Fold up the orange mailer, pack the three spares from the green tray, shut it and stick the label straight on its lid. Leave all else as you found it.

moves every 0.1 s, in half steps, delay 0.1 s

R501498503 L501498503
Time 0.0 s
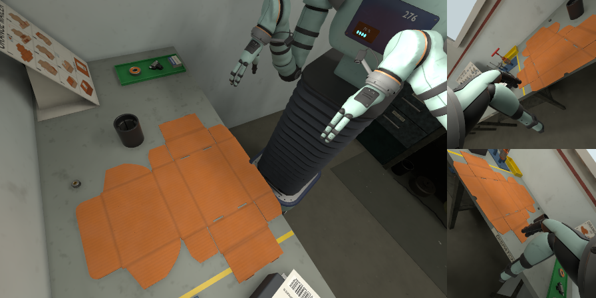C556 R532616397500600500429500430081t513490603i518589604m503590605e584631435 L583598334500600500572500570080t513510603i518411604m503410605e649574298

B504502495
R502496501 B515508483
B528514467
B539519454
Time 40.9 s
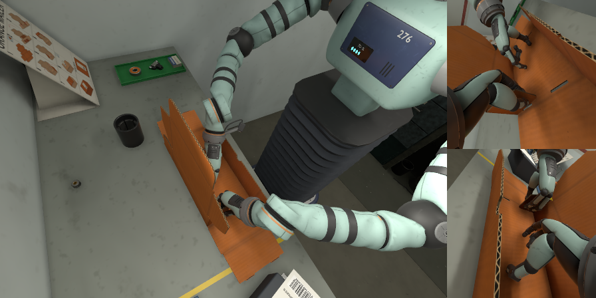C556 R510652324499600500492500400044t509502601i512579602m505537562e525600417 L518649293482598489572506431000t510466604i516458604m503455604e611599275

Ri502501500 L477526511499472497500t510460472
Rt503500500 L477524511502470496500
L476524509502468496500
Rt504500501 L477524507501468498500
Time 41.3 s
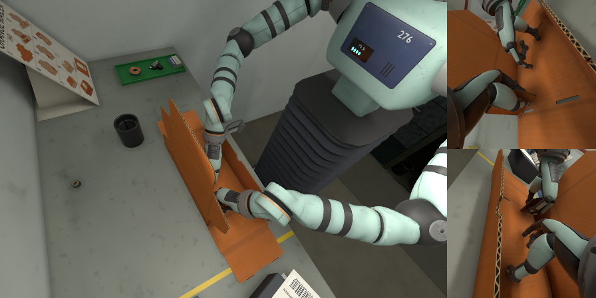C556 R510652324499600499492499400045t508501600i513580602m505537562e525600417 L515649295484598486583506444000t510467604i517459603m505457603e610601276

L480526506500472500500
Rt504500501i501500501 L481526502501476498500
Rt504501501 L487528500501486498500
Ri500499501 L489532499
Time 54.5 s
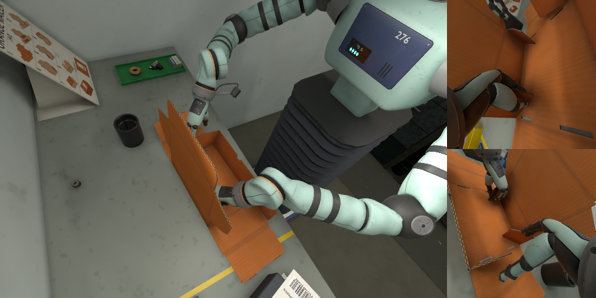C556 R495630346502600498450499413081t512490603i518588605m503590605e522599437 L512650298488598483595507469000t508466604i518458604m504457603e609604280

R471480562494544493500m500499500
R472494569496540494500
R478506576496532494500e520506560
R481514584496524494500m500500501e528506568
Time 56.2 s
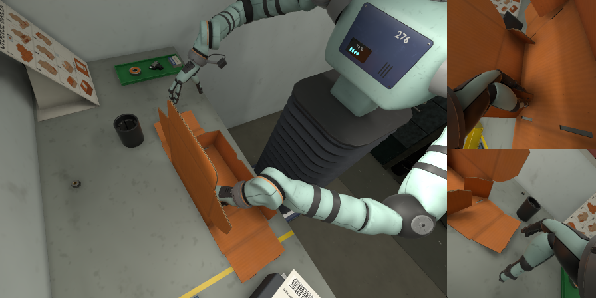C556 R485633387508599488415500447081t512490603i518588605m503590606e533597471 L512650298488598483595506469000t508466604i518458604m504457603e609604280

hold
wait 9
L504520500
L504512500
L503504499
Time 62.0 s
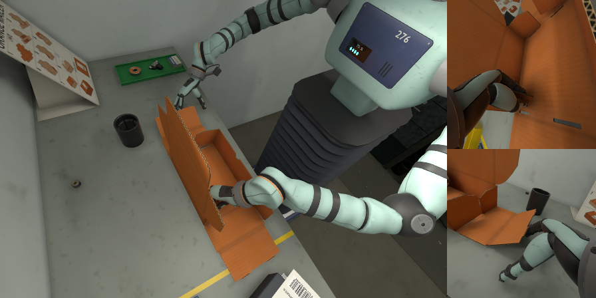C556 R489648382524587456413500450081t513490603i517589604m503590606e542606471 L512650298488598483595507469000t506465603i517459603m505456604e609604280

R517510464
R515506467
R508496477
R503486488i500501500
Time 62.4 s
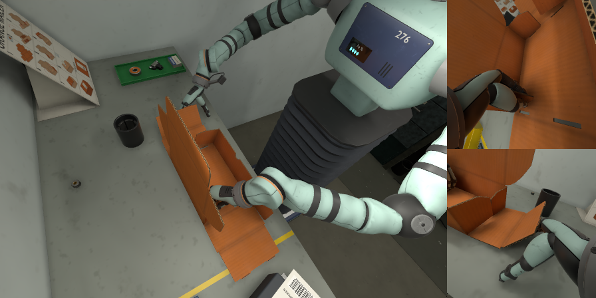C556 R493650375525587456413500450081t513490603i518589604m503590606e543610467 L512650298488598483595507469000t506465603i517459603m505456604e609604280

R502480490
R501474487
R505470485i501500500
R507466479i501500500
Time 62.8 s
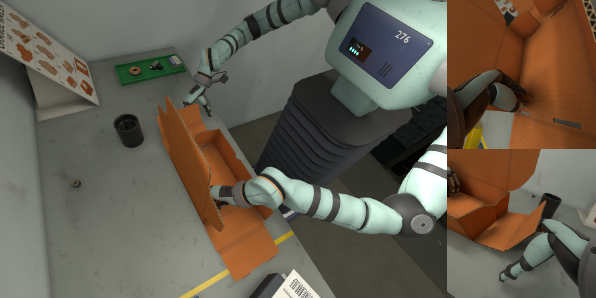C556 R494646373525587456413500450081t512490603i517590604m503590606e542610466 L512650298488598483595507469000t506465603i517459603m505456604e609604280

R509466476
R512468475
R513472473
R509478476
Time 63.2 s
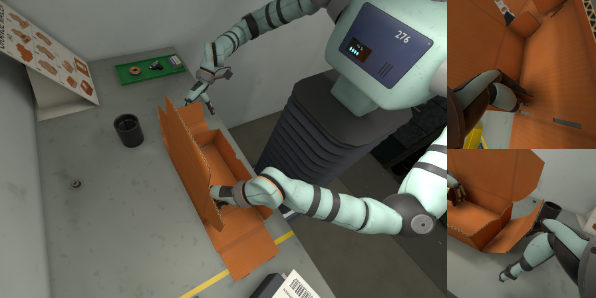C556 R497638369524587456413500451081t512490603i517589604m503590606e540609465 L512650298488598483595507469000t506465603i517459603m505456604e609604280

R496496498i502501500e503502499
R482516525
R475536539
R475548539
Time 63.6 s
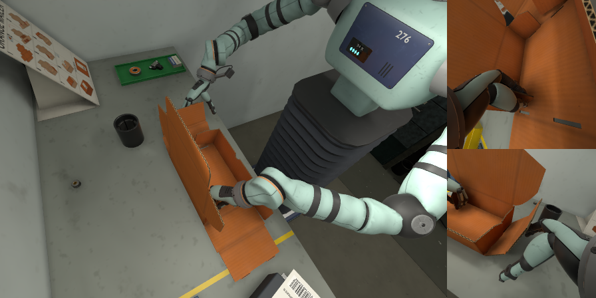C556 R496637369524587457413500450081t512490603i518589604m503590606e540609465 L512650298488598483595507469000t506465603i517459603m505456604e609604280

R480552528494500495500
R485550517488500492500
R492530507i499499500
R496510500
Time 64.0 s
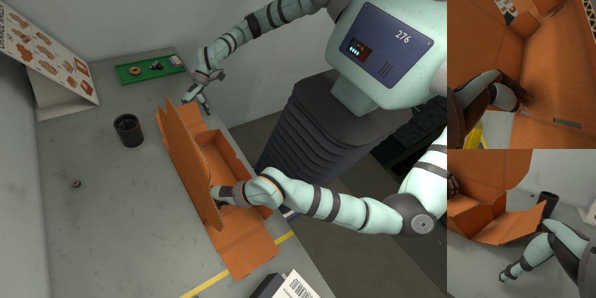C556 R493648376527584452413500450081t512490603i519590604m503590606e543610468 L512650298488598483595507469000t506465603i517459603m505456604e609604280

Ri499500500
hold
hold
hold
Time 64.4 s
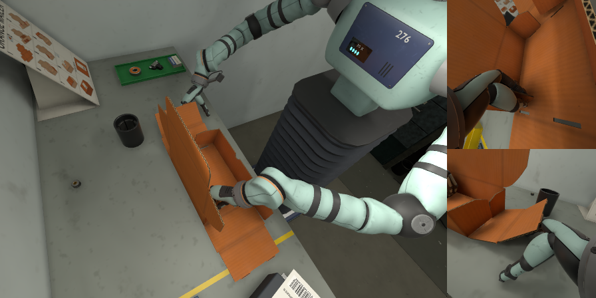C556 R492649376527583452413500450081t512490603i518590604m503590606e544610468 L512650298488598483595507469000t506465603i517459603m505456604e609604280

R509500485494504493500
R520498472491510487500
R521494465493514488500 L504528497
R520488463496518489500
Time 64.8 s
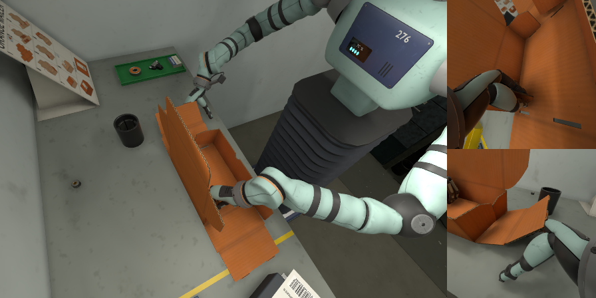C556 R495649373530579447411503455081t512490603i518589604m503590606e545612467 L512650298488598483595507469000t506465603i517459603m505456604e609604280

R519482465501520494500
R519478465504520495500
R517474464510520498500
R516474461514522502500
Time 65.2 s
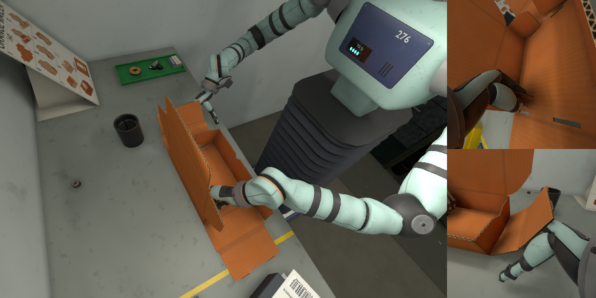C556 R500645365525579443405508469081t512490603i517590604m503590606e548617462 L512650298488598483595507469000t506465603i517459603m505455604e609604280

R518478457517522506500
R517480455521522507500
R513486458522518506500
R508492460520510505500
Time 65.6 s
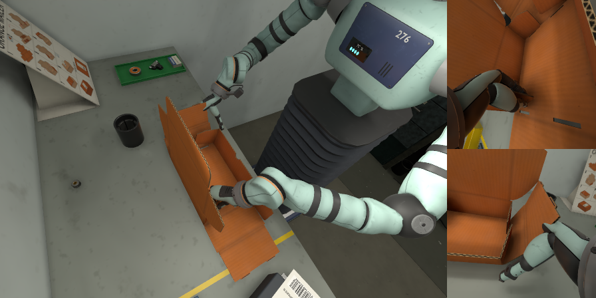C556 R503641358514585449401507485081t513489603i517590604m503590606e549622449 L512650298488598483595506469000t506465603i517459603m505456604e609604280

R500500458518502504500i501499500
R491506458516498503500
R487504461517496501500
R486502469515494500500i500501500
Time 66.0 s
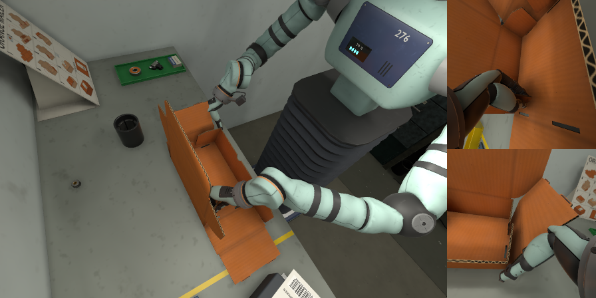C556 R502639353509589455401505490081t513489603i518588604m503590606e548623441 L512650297488598482595506469000t503465603i517459603m505456604e609604280

R491500472515492500500
R498502475515492500500
R504502473516494499500
R503502475517492497500
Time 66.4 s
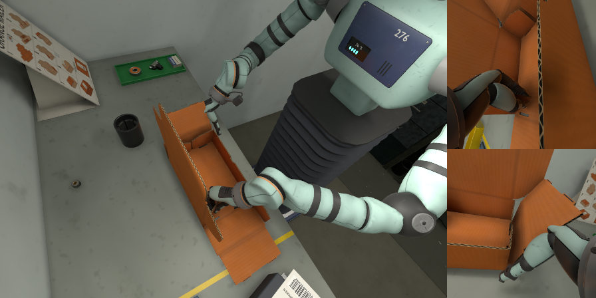C556 R500639351511589456401505486081t512489603i518589604m503590606e545621439 L511650297488598482595506469000t503465603i517459603m505456604e609604280

R498496481519474491500t501501500
R492490489525458485500
R486484493533458478500
R482478492538462471500
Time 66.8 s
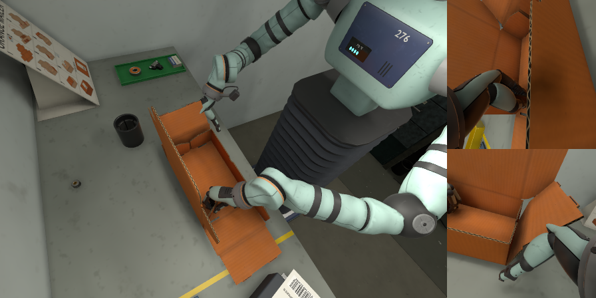C556 R500637352526590465407513466081t513490603i518589604m503590606e540618440 L511649297487598483595507470000t503465602i517459603m505456604e609604280

R483472485545474470500
R504502495496506505500t500501500 L500500496500500500500
Rt500502500
Rt500502500
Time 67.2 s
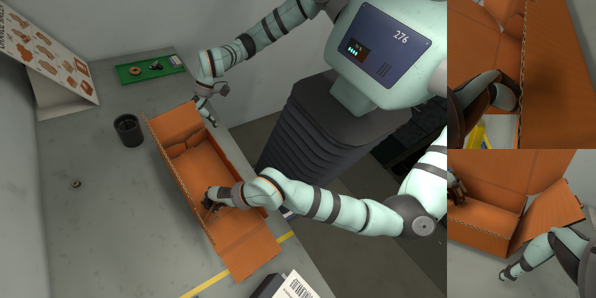C556 R498636352536589473411523460081t513490603i518589604m503590606e535613437 L510648296487598483595507470000t504465603i517459603m505456604e609603279

Rt500503500
R503500499t500503501
Lt514461474
hold
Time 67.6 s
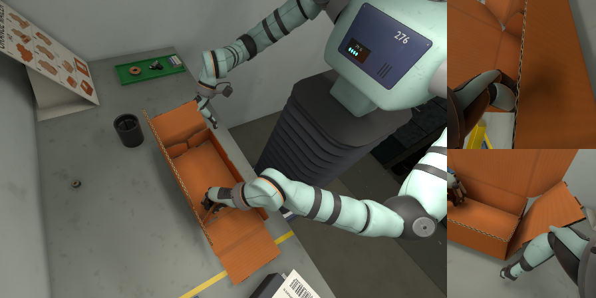C556 R499636352533590471410520461081t513494603i518589604m503590606e536615439 L510648296487598483595508470000t504465603i517459603m505456604e609604279

L503502504
hold
hold
Rt500499499
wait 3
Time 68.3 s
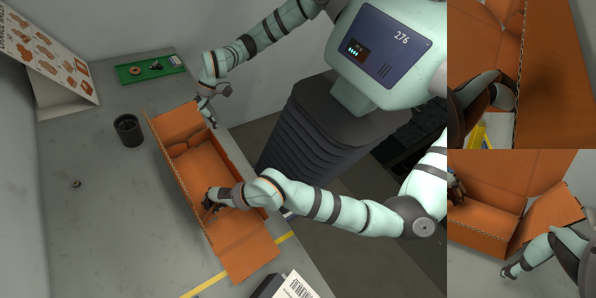C556 R499636352533590471410520461081t513494603i518589604m503590606e536614439 L510648296487598483595508470000t503465602i517459603m505456604e609604279

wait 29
Lt515462475m499513492
hold
hold
hold
hold
hold
hold
hold
hold
hold
hold
hold
hold
hold
R508500502 L503504504
R515502505 L503506504
R518502508 L503506504
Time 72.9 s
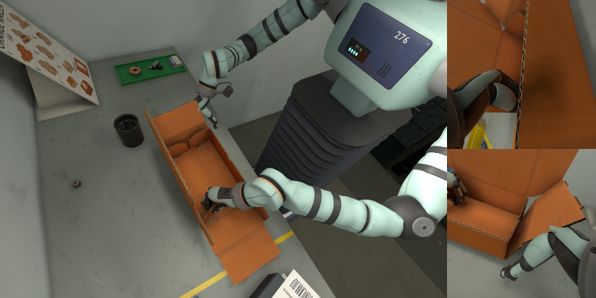C556 R500637352533590471410520461081t513494603i518589604m503590606e536615439 L510648296487598483595508470000t503465603i517459603m505456604e609604279

R518502508 L503508504
R515504509 L503508504
R515504511 L502510501
R515502511 L502512501
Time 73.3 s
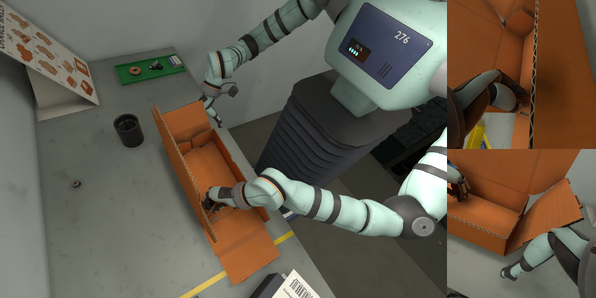C556 R503638355533590471410520461081t513494603i518589604m503590606e538616441 L511649296487598483595508470000t504465603i517459603m505456604e610604280

R514502513 L504514502
R509504513497498501500 L504514502
R500504513490496502500t500499501 L502514501
R489504515481494502500t500497501 L502516501
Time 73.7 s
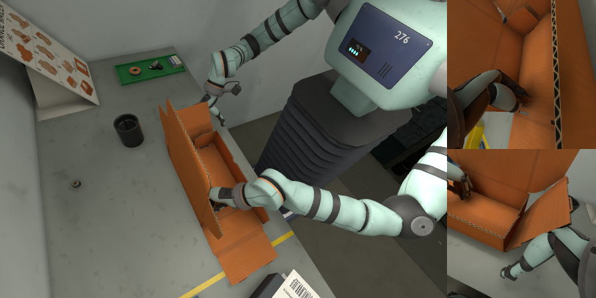C556 R505639357533590471410520460081t513494603i518589604m503590606e541617445 L511650297486598483595508470000t504465603i517460603m505455604e610605280

R479506517474494503500t500496500 L502518501
R475508517470494504500 L500518500
R473510516470494504500 L500520500
R482506509481498502500
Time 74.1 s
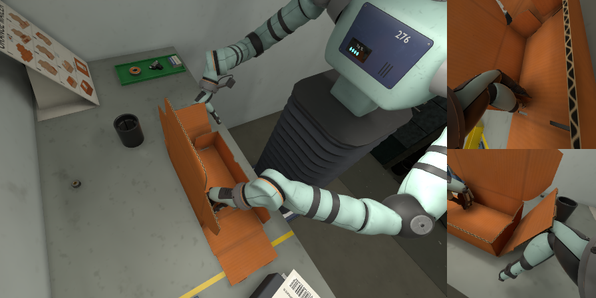C556 R502640360533583456412510453081t513490603i518589604m503590606e545619452 L511651297486597483595508470000t503465602i517460603m505456604e610605280

R492500503495500502500
hold
hold
hold
hold
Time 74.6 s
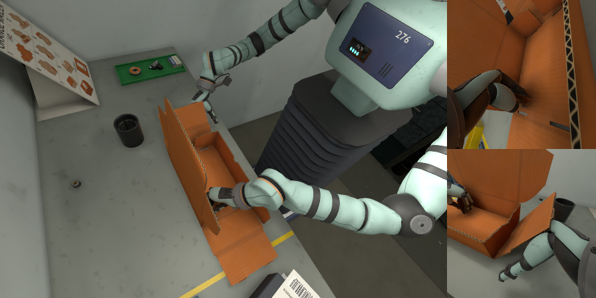C556 R499641361532580450413505451081t513490603i518589604m503590606e547620454 L511651297486597482595508470000t503465602i517460603m505456604e610605281

R509496486496502503500 L503520499
R517490473493502506500 L503522499
R520478467501502507500
R517466468509500509500 L501524498
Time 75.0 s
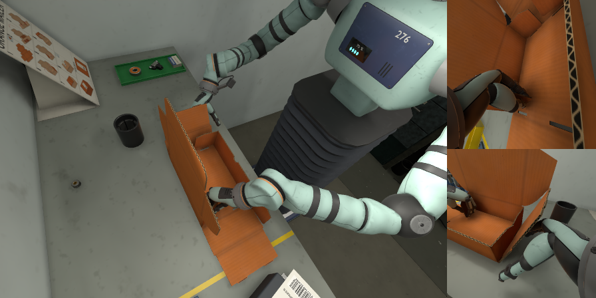C556 R502640358530580447412501452081t513490603i517590604m503590606e549621452 L511651297486597482595509470000t503464602i517460603m505456604e610605281

R512452475514500509500
R510442478514500507500
R510442474514498509500e468484465
R512444464514496509500
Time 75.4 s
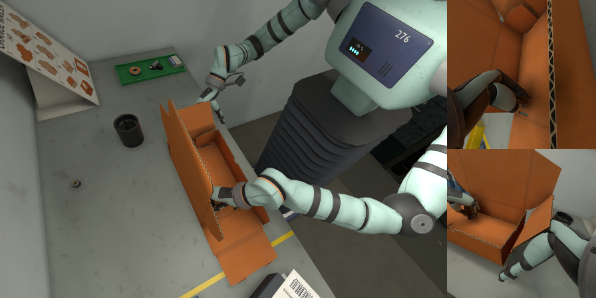C556 R504630354524586455411501454081t513490603i515589604m503590606e545620447 L511650297485597482595509470000t502466603i517461602m505456603e610605280

R521460450515496509500 Lt516460474i499519488m500511494
R527482438517496510500i507500500
R490514502497498496500 L497504492503500499500
Ri509501500 L495508496
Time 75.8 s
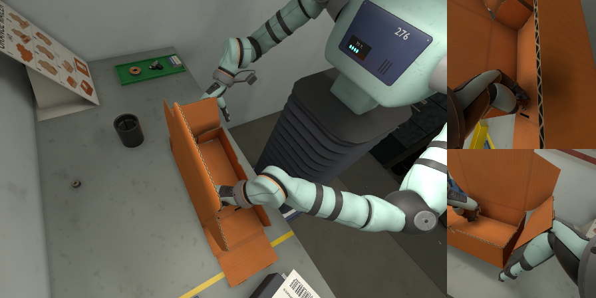C556 R507623350518590460410498457081t513490603i513588604m503590606e541618439 L511648296485597481595509471000t501469603i517464600m502458603e610604280

hold
Ri504501500
R507494508 Lt517461475i499518487m503514491
Ri501500500
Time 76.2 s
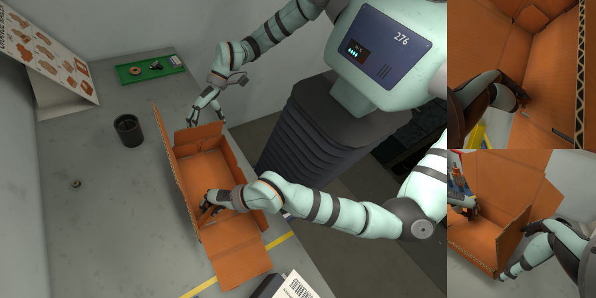C556 R504627351522588458411501455081t513490603i521589604m503590606e542618444 L510649295485597483595509471000t501466602i517463602m501455605e610604280

hold
Ri499500500
hold
Ri498501499
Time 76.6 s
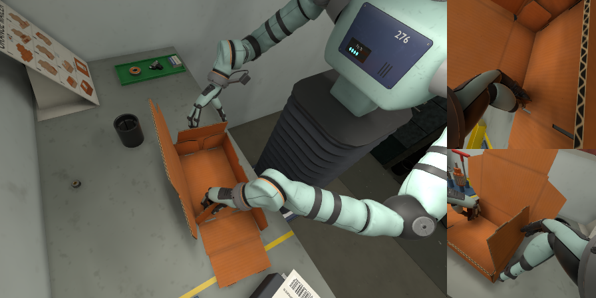C556 R504626352522588458411501455081t513490603i520589604m503590606e542618444 L510648296485597483595509471000t502465602i517464601m505455604e610604280

hold
Ri499500499
Ri499500500
Ri499498501
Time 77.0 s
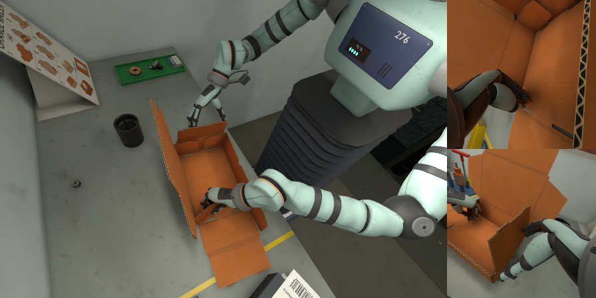C556 R504626352522588458411501455081t513490603i519589603m503590606e542618444 L510648296485597483595509471000t502465602i517464601m505455604e610604280

Ri499496501
Ri500494502
Ri500494502 Lt516463476m500515490
Ri500494502
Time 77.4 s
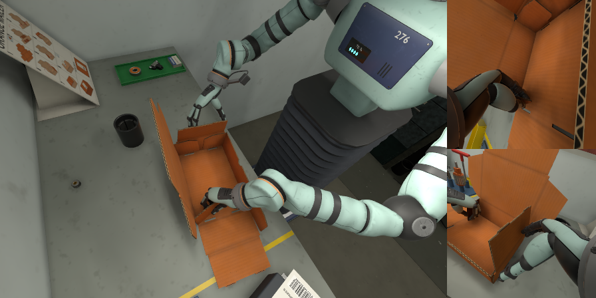C556 R504627352522588458411501455081t513490603i517586604m503590606e542618444 L510648296485597483595509471000t502465602i517464601m505455604e610604280

Ri500495501
Ri501496501
hold
Ri501498500
hold
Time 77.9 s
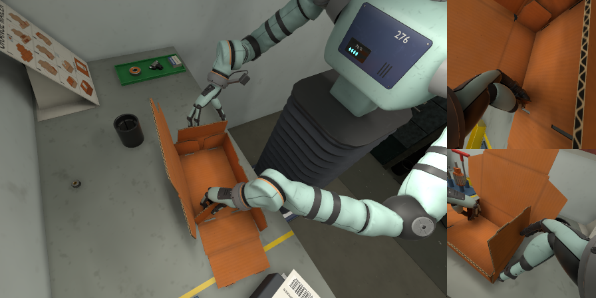C556 R504627352522588458411501455081t513490603i517581606m503590606e542618444 L510649296485597483595510471000t501465602i517464601m504455604e610604280

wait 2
Ri500499501
Ri500498501
Lt518463476i499517488m501516490
Ri501499500
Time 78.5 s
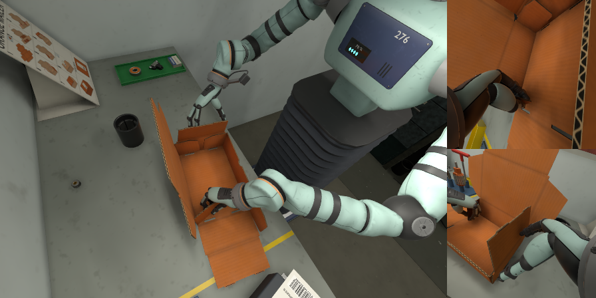C556 R504627352522588458411501455081t513490603i517579607m503590606e542618444 L510649296485597483595510471000t501465602i517464601m504455604e610604280

Ri501500500
hold
Ri501501500
hold
Ri501502499
hold
hold
Ri501502500
Ri501501500
hold
Lt519463476m501517489
hold
Ri501500500
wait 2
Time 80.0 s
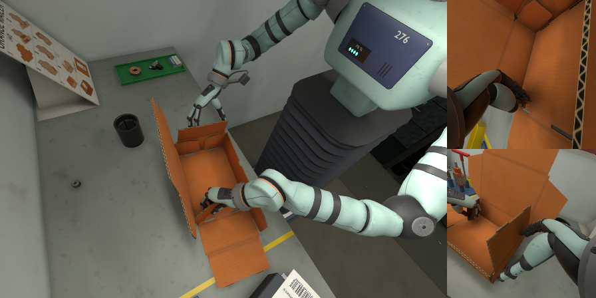C556 R504627352522588458411501455081t513490603i518580606m503590606e542618444 L510649296485597483595509471000t501465602i517464601m504455604e610604280

Ri500499500
hold
Ri500498501
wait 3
Ri501499500
Ri501500500
Ri501501500
hold
Ri501502499
hold
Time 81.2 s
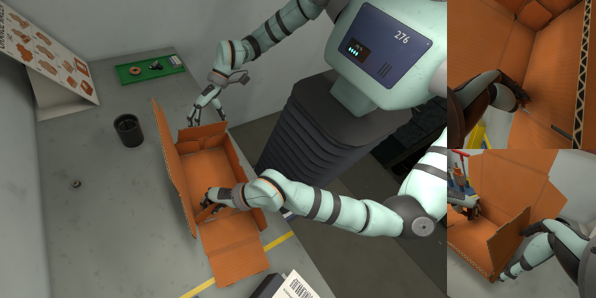C556 R504627352522588458411501455081t513490603i517579607m503590606e542618444 L510649296485597483595510471000t501465602i517464601m504455604e610604280

Ri501502499
hold
Lt520463477
Ri500500501
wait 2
